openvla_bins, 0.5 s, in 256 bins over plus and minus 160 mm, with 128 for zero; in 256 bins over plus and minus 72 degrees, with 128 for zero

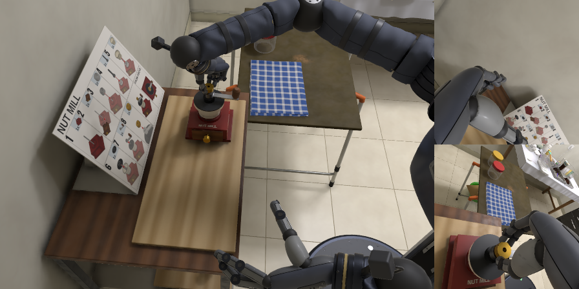R -25 -167 1019, 1 60 80, 53 -68 51, 22, tips 14 28 124, 24 64 125, 6 65 126, -10 43 56, -22 42 51. L 51 140 569, -60 -58 56, 75 -65 13, 96, tips 15 12 123, 21 -106 124, 4 -106 125, -13 -107 122, -28 -104 102. Base. Camera 900, -1 -61 -80

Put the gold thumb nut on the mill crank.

128 129 129 128 124 123 83 125 114 131 129 137 130 127 139 131 128 128 128 128 128 128 128 128 128 128 128 128 255 128 128 128 128 128 128 128 128 128 128 128 128 128 128 128 128 128 128
